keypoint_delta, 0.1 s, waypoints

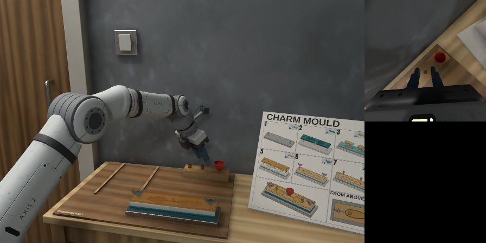R 70 410 979, 40 87 30, 60 -1 -80, 28. Base. Camera 498, 0 28 96, 100 0 0

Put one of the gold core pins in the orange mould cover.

R500515499499500500499500500 B500500500
